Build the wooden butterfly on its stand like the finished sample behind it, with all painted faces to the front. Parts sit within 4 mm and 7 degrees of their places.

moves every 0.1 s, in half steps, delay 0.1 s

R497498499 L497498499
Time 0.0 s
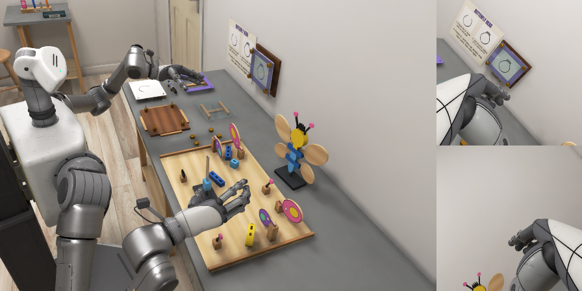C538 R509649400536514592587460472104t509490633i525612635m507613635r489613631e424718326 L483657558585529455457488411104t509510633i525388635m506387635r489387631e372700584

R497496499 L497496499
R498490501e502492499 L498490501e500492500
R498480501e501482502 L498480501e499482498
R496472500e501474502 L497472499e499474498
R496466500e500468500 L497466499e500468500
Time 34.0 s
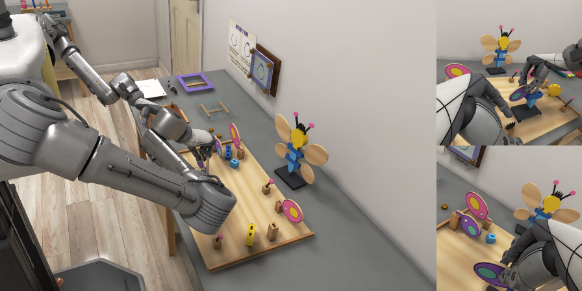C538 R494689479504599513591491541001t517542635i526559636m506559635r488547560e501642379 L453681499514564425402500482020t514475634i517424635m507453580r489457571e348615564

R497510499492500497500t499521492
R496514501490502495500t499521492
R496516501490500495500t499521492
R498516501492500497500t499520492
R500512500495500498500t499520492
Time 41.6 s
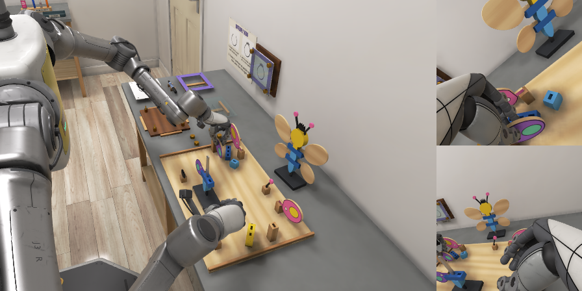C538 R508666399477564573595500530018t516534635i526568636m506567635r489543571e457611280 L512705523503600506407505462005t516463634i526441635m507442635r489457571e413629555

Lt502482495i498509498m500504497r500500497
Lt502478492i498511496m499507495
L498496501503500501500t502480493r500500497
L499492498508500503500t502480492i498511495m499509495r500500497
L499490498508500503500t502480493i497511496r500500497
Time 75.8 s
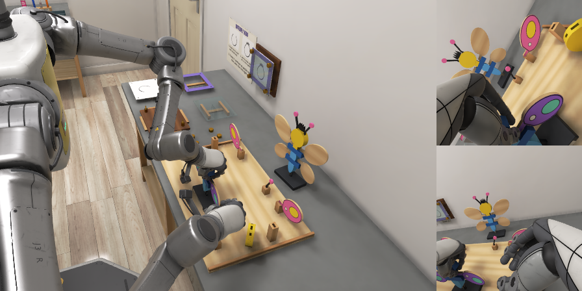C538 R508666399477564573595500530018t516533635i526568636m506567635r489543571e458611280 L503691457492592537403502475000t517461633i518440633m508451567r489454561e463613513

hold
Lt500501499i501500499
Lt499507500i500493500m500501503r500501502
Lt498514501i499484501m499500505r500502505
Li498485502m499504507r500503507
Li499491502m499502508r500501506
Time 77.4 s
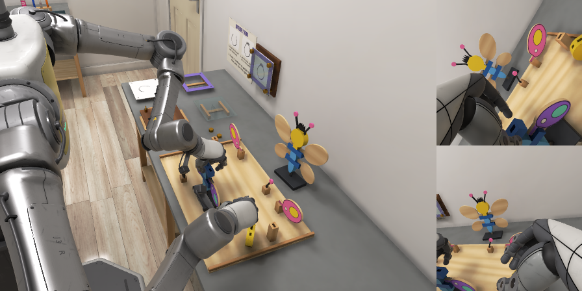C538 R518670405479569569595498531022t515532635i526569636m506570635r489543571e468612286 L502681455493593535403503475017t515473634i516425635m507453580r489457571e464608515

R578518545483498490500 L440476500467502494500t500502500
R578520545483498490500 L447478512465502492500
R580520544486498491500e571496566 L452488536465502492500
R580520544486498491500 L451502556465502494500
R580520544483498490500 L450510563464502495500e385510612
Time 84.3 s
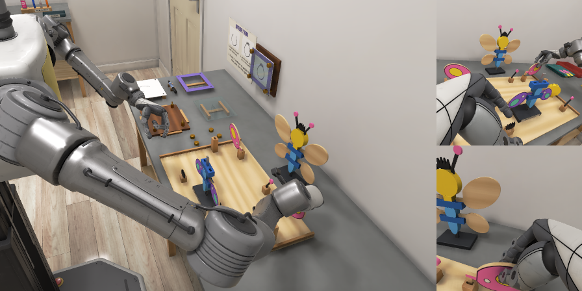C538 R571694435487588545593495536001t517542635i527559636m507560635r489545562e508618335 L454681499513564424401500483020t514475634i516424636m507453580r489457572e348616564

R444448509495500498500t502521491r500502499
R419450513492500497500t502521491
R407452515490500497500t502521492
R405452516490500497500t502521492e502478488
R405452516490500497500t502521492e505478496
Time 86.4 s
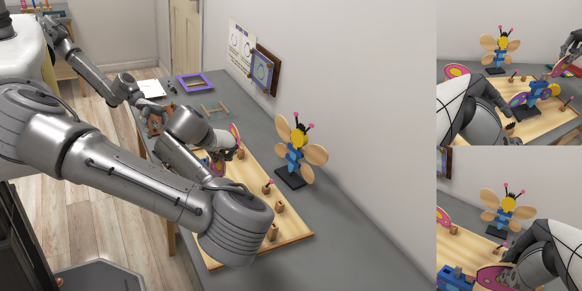C538 R508662445496597524593495536001t517542635i527559636m507559635r489547560e512610338 L453681500513564424401500483020t514475634i516424636m507453580r489457572e348616564

R494510496t503521492
R497510497502502499500t503521492
R500512494504500500500t503521492m499492496
R501512491507500502500t503521492e493506481
R503516490510500503500t503521492e489508477
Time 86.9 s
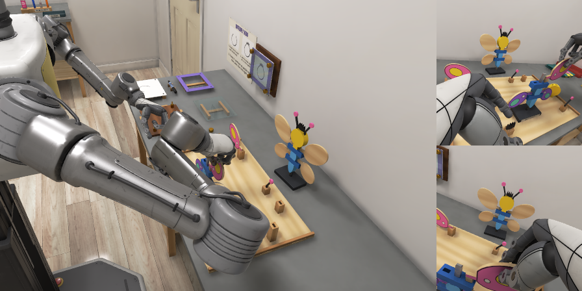C538 R508666445499596527594491533001t517542635i527559636m507559635r489547560e510614337 L453681500513564424401500483020t514475634i516424636m507453580r489457572e348616564

R503518490510500505500t503521492e485514472
R501518491510500505500t503521492e485514474
R501520491510500503500t503521492e487514477
R500512494t503521492
Rt503521492
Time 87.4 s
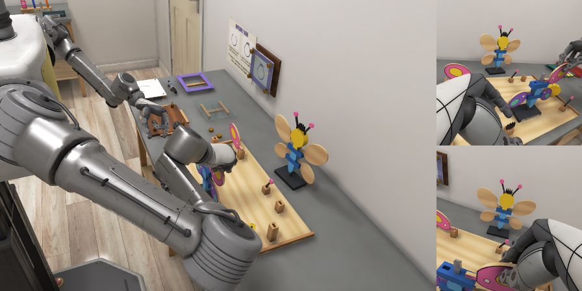C538 R508671443496593536594492532001t517542635i526559636m506559635r489547560e506617331 L453681499513564424401500483020t514475634i516424636m507453580r489457572e348617564

Rt503521492
Rt502521492
Rt502521492
Rt502521492
R499500498t502521492
Rt502521492
Rt502521492
Rt502521492
Rt502521492
Rt502521492
Rt502521492 Lt500501500i500498500
Rt502521492 Lt499508502i501491502m499499512
Rt502521492 Lt497519502i503479502m498490534
Rt502521492 Lt495528500i507473500m498460549
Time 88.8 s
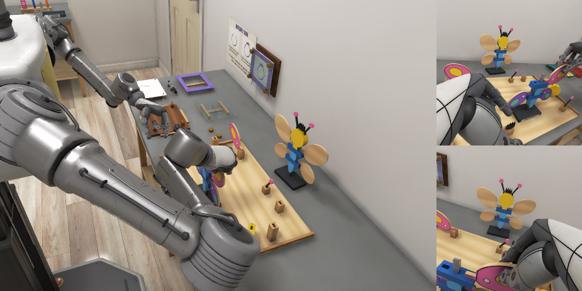C538 R508671443496593536594492532001t517542635i526559636m506559635r489547560e506618330 L453681499513564424401500483029t513480635i517417637m506454589r489457572e348617564

Rt502521492 Lt496523498i506480498m500439539
Rt502521492 Lt498516497i506486498m502448518
Rt502521492 Lt499508498i503492498m502475503
Rt502521492 Lm501491499
Rt502521492
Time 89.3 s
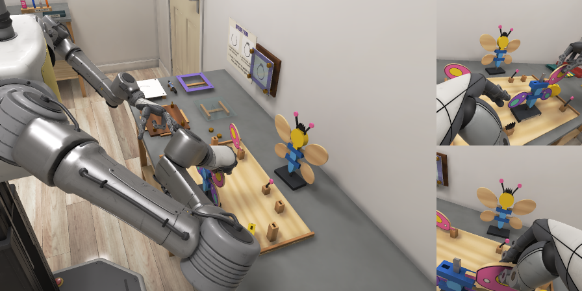C538 R508671443496593536594492532001t517542635i526559636m506559635r489547560e506618330 L454681499513564424401500483104t509509633i526388635m506391636r489457572e348617564

Rt501511497i498494498m500496498 L508498503503498501500t501495501i500503501m500503500
Rt500499500i500499500m500499500 L522498513504496500500t501491501i500507501m500508500
Ri500501500m500501500 L544500525507496502500t502489500i500510500m500511500
L564502537512494502500t502490500i500509499m500510500
R500500500t500500499i500501500m500501500 L579502546514492503500t502491500i500509499m500510500
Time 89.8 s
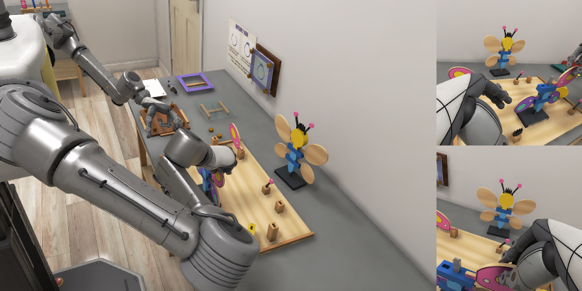C538 R508671443496593536594491532004t517540635i527560636m506560635r489547560e506618330 L461682504515567427402500480085t510499634i525398636m507398635r489457572e354615566

Ri500501500m500501500 L586502550515490505500t502491500i500509500m500510500
R499490496t499496500i500506500m500505500 L589500551517490504500t502490500i500510500m500511500
R499474492t499492500i499509499m500508500r500498505 L589500551519492503500t502490500i500510500m500511500
R495458487t499494500i499506499 L587500552519492503500t502490500i500510500m500511500
R491448482503498501500m500502500r500499506 L587500552516490502500t502491500i500511500m500511500
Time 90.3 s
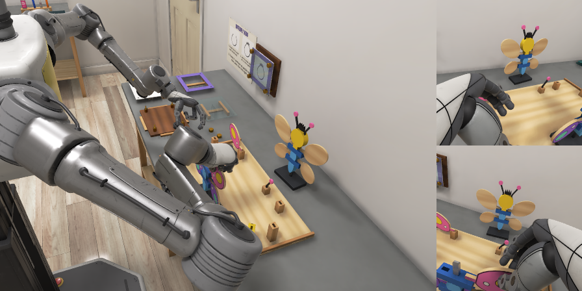C538 R508668442496593536594492532017t516534634i526567636m506567635r489546563e506616330 L485684519517577439404500473054t513484634i525413635m506415635r489457572e378607570

R486454480505496502500r500499506 L573500542514490503500t501491500i500511500m500510500
R479474485506496504500e495480476 L547498527512494502500t501491500i500511500m500505500
R476490488506496504500r500499503e493492483 L529498514t501491500i500505500m500505500
R475494491506496504500t500501500r500499502e492498484 L522498513506498500500t500497500i500505500m500505500
R475494491506496504500e499480487 L522500513506496500500t500497500
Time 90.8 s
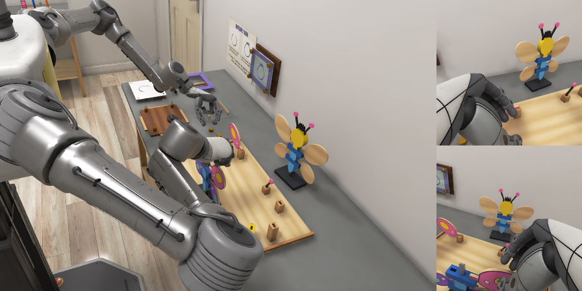C538 R504660439492591540594492535019t516533634i526568635m506568635r489544570e505611324 L501684528519583447405501468026t515470634i525428635m506428636r489457572e394601570

R476494492508496503500e513446499 L522500513504496500500t500497499m500502499r500500499
R473494496508496503500e535390523 L522500513504498500500t500500501m501500500
R478498483509494505500e531362524 L533498517507496502500t500499500i500501500m500501500
R486510460513490510500e491414467 L558502533510494503500t500495499i500503499m500503499r500500499
R489524440517486515500 L577502543514492503500t500499500i501500500m500499500r500500501
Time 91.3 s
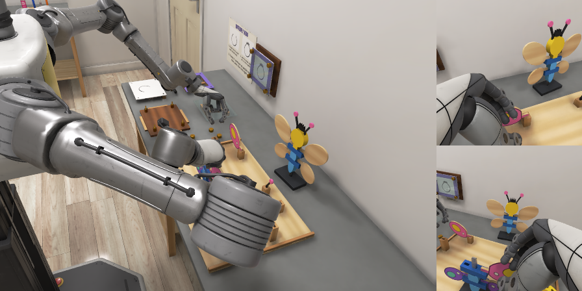C538 R497659436487587547592493538018t516534634i526568635m506568635r489543571e510591325 L510685533520585452407501465021t515469634i525431635m507431635r489457571e402598569

R490544426520486518500 L577504538514492503500i500499500m500499500r500500501
R491554422522486517500 L566508530512492502500
R489556429518486514500 L538518515509496501500
R488552438516488513500 L514522503504498500500
R488544449513490512500 L503518501
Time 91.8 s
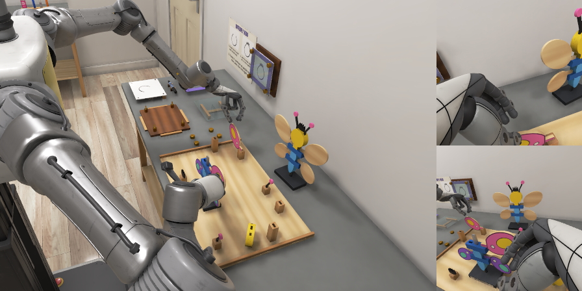C538 R494671419469575559587498549018t516534634i526568635m506568635r489543571e492595301 L526689542520590461408503460021t515468634i525431635m507431635r489457571e419598563

R491538456511490511500
R494534462510492509500
R497530465509496507500
R497522471507496506500
R497512482505498502500e460534492
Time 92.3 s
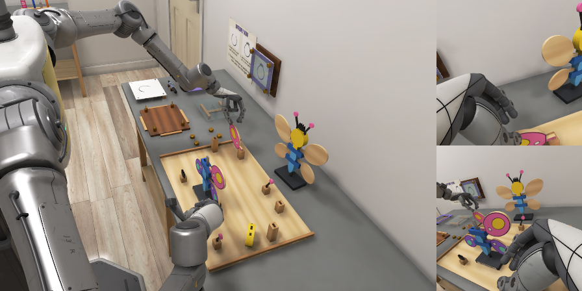C538 R492681408458566563583500555018t516534634i526568635m506568635r489543571e469615287 L526690542520590461409503460021t515468634i525431635m507431635r489457571e420600562

R500504494
hold
R498498501500500500500
hold
hold
hold
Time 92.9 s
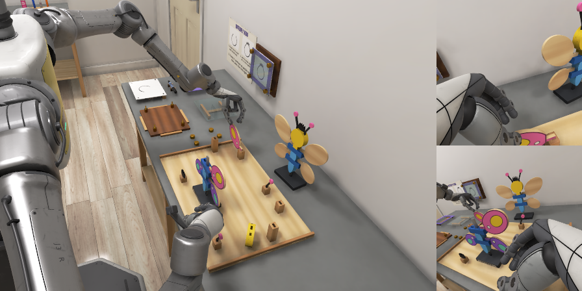C538 R492682406457564563583500556018t516534634i526568635m506568635r489543571e463619285 L526691542520590461409503460021t515468634i525431635m507431635r489457571e420600562

hold
R498498501 L498498501
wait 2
L497500499
L499510496502500499500
L502524493
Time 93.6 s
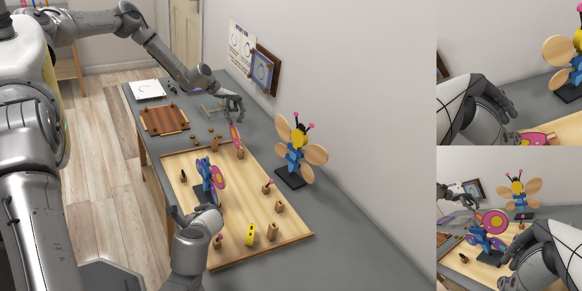C538 R492681406457564563583500556018t516534634i526568635m506568635r489543571e463619285 L526691542520590461409503460021t515468634i525431635m507431635r489457571e420600562

R498500501 L503532490
L503532490
L503528490
L500524494
L500512494
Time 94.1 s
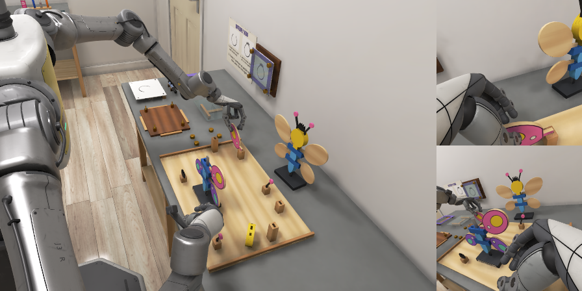C538 R492682406457564563583500556018t516534634i526568635m506568635r489543571e463619285 L528699540520590462409503460021t515468634i525431635m507431635r489457571e421608560

hold
L498498501
hold
Lt500498500i500501500m500501500
Lt501494500i500504500m500504500
hold
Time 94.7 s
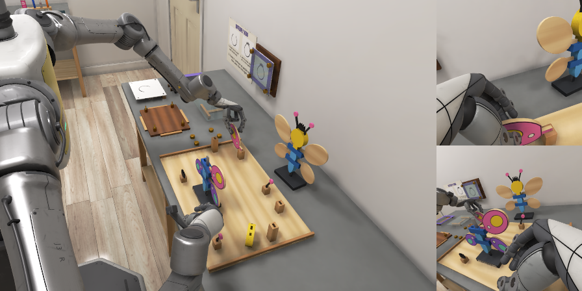C538 R492682406457564563583500556018t516534634i526568635m506568635r489543571e463619285 L528701539520590462409503460019t516467634i525431635m507431635r489457571e421610559

Lt501495500i500504500m500504500
Lt501495500i500504500m500504500
Li500504500m500504500
Lt501495500i500505500m500504500
Lt501495500i500505500m500504500
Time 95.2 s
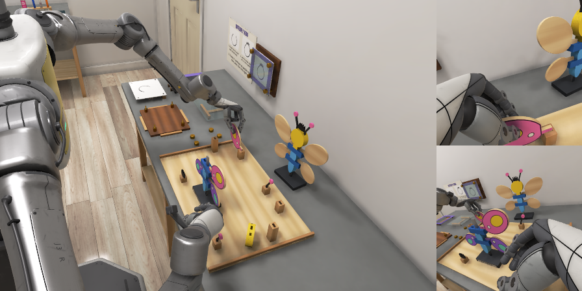C538 R492682406457564563583500556018t516534634i526568635m506568635r489543571e463619285 L528701539520590462409503460005t517459635i526438635m507438635r489457571e421610559

Lt500499500i500501500m501500500
Lt501492496i499503498m500503498r500500499
Lt502484493i498506497m499506496r500500497
Lt502479491i498509496m499509495
Lt502481493r500500497
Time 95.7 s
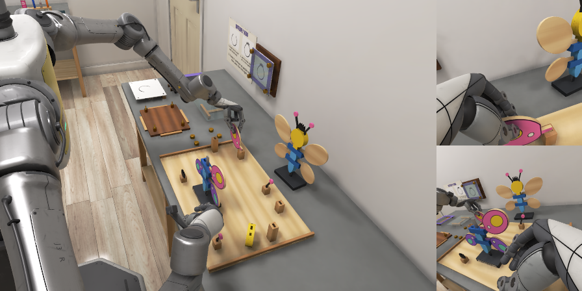C538 R492682406457564563583500556018t516534634i526568635m506568635r489543571e463619285 L528701539520590462409503460001t517457634i525439635m507439635r489457569e421610559

L496496501497502497500t502482493r500500497
L495494504494502496500t502482493r500500497
L496492506494500496500t501482493i498509497m499508497r500500497
L498486505495498498500t501482493r500499497
L497474503t501482493r500499497
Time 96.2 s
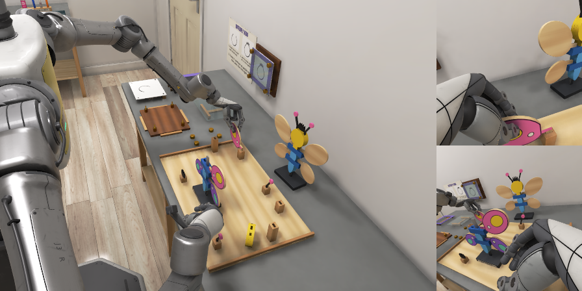C538 R492682406457564563583500556018t516534634i526568635m506568635r489543571e463619285 L527700540522588459408504460001t517457634i525439635m507440635r489456565e419612559

R497498499 L497462497t501482493r500499497
L490452485t501482493
L481448469503502501500t501482493r500499498
L468448446508502503500t501482493e510418509
L456450427510502505500t501482493r500498499e519410503
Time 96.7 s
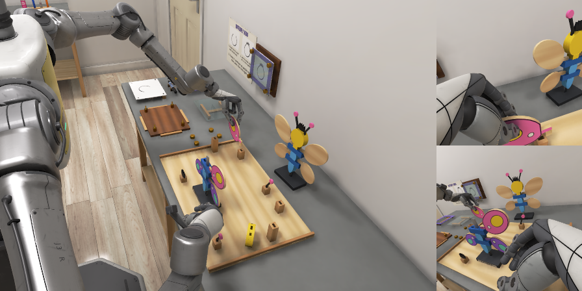C538 R492682406457564563583500556018t516534634i526568635m506568635r489543571e463619285 L525688535522589460408504460001t517457634i525439635m506440635r489455561e417602563

L451450418510500505500t501482493e523414498
Re506500504 L449450415510500505500t501482493e522420491
L450450417510502505500t501482493e518436491
L449452415511502506500t501482493e519450488
L447452415511502506500t501482493e529448480
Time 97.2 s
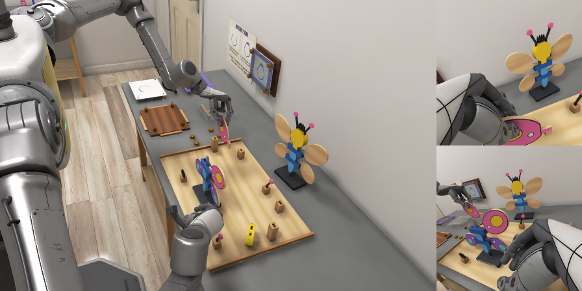C538 R492682406457564563583500556018t516534634i526568635m506568635r489543571e463619285 L512675513519593469408505460001t517457634i525439635m506440635r489453560e421580563

L449452415510502505500t501482493e529460480
L451452414510502505500t500482493e529474480
L450452417511502506500t500482493
L453456424511502506500t500482493
L458466433510502505500t500482493
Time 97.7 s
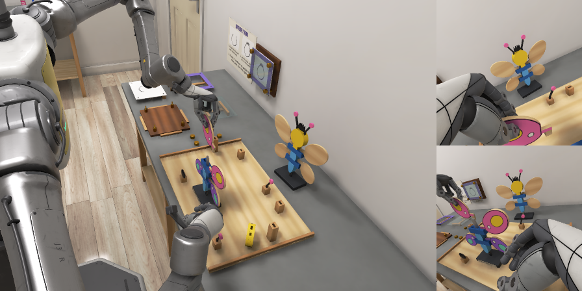C538 R492682406457564563583500556018t516534634i526568635m506568635r489543571e463619285 L498662491515597479408506462001t517457634i525439635m506440635r489453560e428570558

L473490453t500482493
L485510474t500482493
L492512490501500502500t500482493
Lt500483493
Lt500483493
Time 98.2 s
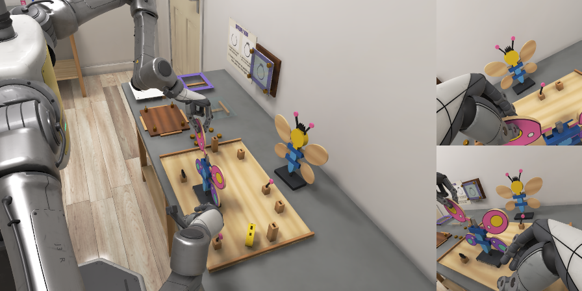C538 R492682406457564563583500556018t516534634i526568635m506568635r489543571e463619285 L493661482513598483408505462001t517457634i525439635m506440635r489453560e435569553

Lt500483493
L498498501499502498500t500483493
L494504500501504491500t500483493e499512503
L489510500503508486500t499483493
L489512500t499483493
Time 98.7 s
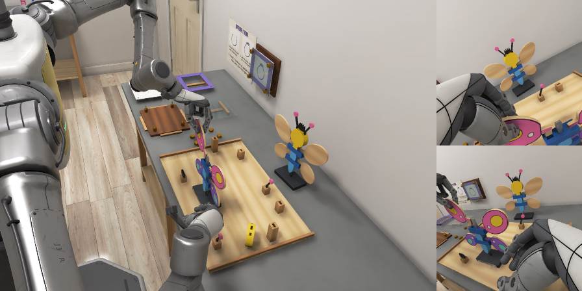C538 R492682406457564563583500556018t516534634i526568635m506568635r489543571e463619285 L493662482516597483407509464001t517457634i525439635m506440635r489453560e435570553

L494512502t499483493
L497512503497500497500t499483493
L496512506492500497500t499483493
L495514509490500495500t499483493
L493518509490500495500t499483493
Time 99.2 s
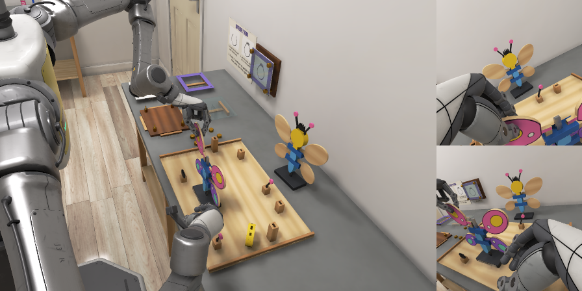C538 R492682406457564563583500556018t516534634i526568635m506568635r489543571e463619285 L492666483520596480407512466001t517457634i525440635m506440635r489453560e433576555

L495520509490500495500t499483493
L497518508491500495500t499483493
L495512504495500498500t499483493
Lt499483493
Lt499483493
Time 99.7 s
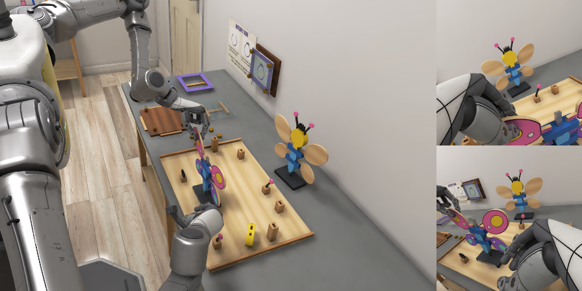C538 R492682406457564563583500556018t516534634i526568635m506568635r489543571e463619285 L491670484523594473407512465001t517457634i525440635m506440635r489453560e427583559

Lt498483493
R498498501t500498500i500502500m501502500 Lt499487495i499507497m500506497
R508500503497504499500t499494500i500505500m501506500 Lt499496499i500502499m500502499
R517504504493510498500t499491500i500508500m500509500 Lt500501500i500499500m500499500e497506503
R527506504488518498500i500507500 Le493514505
R536508505485524495500t499496500m500504500e563452524 Li500499500m500499500
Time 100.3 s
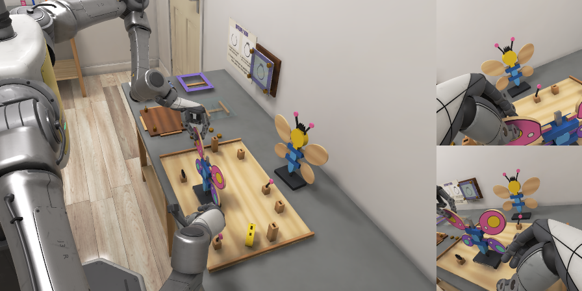C538 R494682407460566563585501553029t515528634i526573635m507573635r489543571e467617286 L491670484523594473407512465003t517459634i525439635m507440635r489453560e427584559

R545508506483528494500e561460530 Lt500500499i500499500m500499500
R547512505481530495500t500499500e553476531 L496494501t500502500i500497500m500497500
R547514505481530495500e548488535 L495478504t499507500i500494500m500494500r500501503
R548514507481530495500e547496537 L490462508i500495500r500503506
R548512507481530495500e544504541 L480448514497502499500r500503507
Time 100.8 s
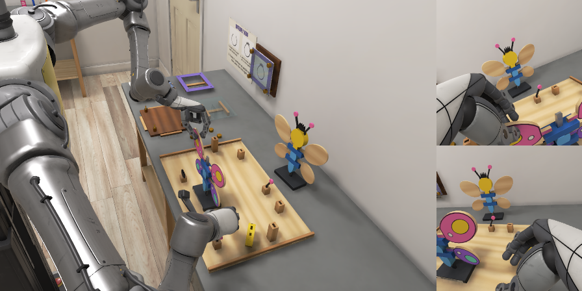C538 R507686408479577560596504529037t514524634i526577635m507577635r489543571e481608293 L491668485523594473407512465010t517462634i525435635m507436635r489453561e426583560

R547512510481530495500e542512541 L467444526493504498500r500502507
R547512510481530495500e540518547 L443454540484506498500
R547512511481530495500e539522549 L419468551478508498500r500500503
R546512514481530495500e538526554 L409482557473510498500
R546514512481530495500e537528556 L409494557473512498500r500500501
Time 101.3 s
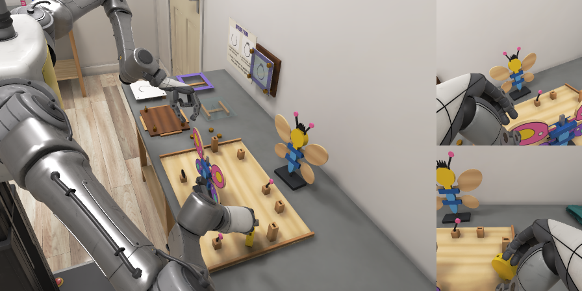C538 R523690409498587550600503501037t514524634i526577635m507577635r489543571e491611304 L480656493523590463406510467017t516466634i525432635m507432635r489457570e402574569

R536514509485522495500 L426508546478510498500
R526514507490516497500 L443520535480508499500
R521514505493514498500 L453524529481508501500
R517512504493510498500 L458526525484508502500
R508510503 L469528519487506501500
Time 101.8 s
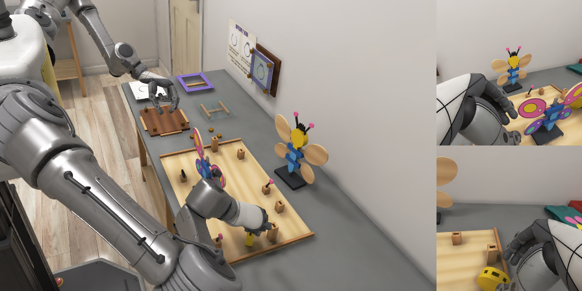C538 R533695411509592538598499481037t514524634i526577635m507577635r489543571e498616315 L461658504521580444404506474018t516466634i525432635m507432635r489457571e367577571

R501508502499502498500 L478528511490504502500
R500508500 L482528509492504501500
R500508500 L484526508491504499500
R500508500 L483524511491502499500
R500508500 L483524511491502499500
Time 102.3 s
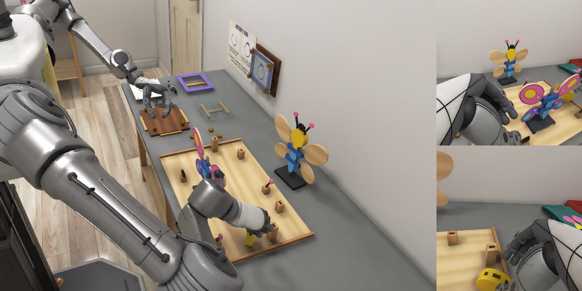C538 R534697412510593536598497479037t514524634i526577635m507577635r489543571e498619317 L455665507517575435402503478018t516466634i525432635m507432635r489457571e351593569

L481540512489504500500
L480562514485506500500e459594467
L481562512485504500500
L484544508489502500500
L491524504494502500500
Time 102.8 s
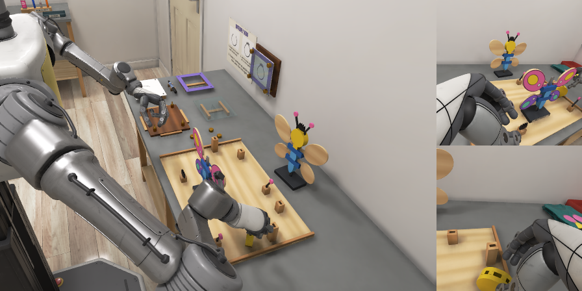C538 R534699412510593536598497479037t514524634i526577635m507577635r489543571e498620318 L450678511514566426402500482018t516466634i525432635m507432635r489457571e340615561

R499500498
hold
hold
hold
hold
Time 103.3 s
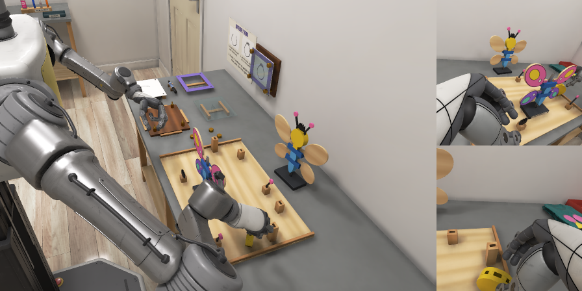C538 R534699412510593536598497479037t514524634i526577635m507577635r489543571e498620318 L449681511513564424402500483018t516466634i525432635m507432635r489457571e338619559

hold
L499498496
hold
L499500498
R499498498
hold
R499502498
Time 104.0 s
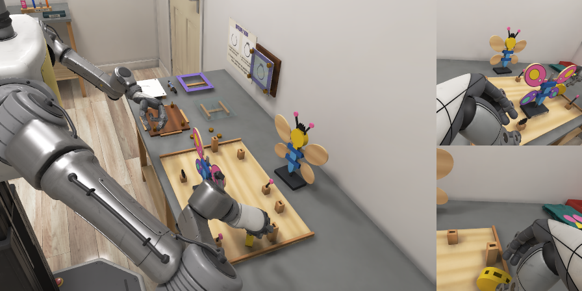C538 R534699412510593536598497478037t514524634i526577635m507577635r489543571e498620318 L449681511513564424402500483018t516466634i525432635m507432635r489457571e338619559

R501514502498502501500e505508513
R500526504e505514517
R500532506e500520517
R500532506e498524516
R501532508e498524516
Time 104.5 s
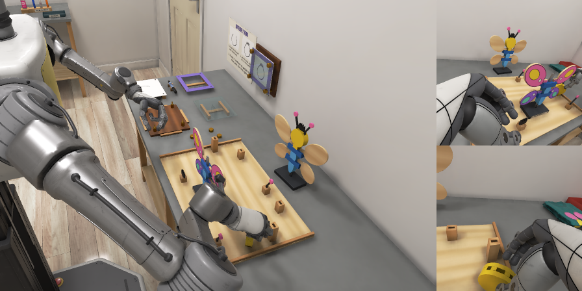C538 R535704413510593535597498478037t514524634i526577635m507577635r489543571e498623320 L449681511513564424402500483018t516466634i525432635m507432635r489457571e339619559

R502528506e499520513
R500524504e499518513
R499520503e497514510
R499510503e498508507
Re501502504
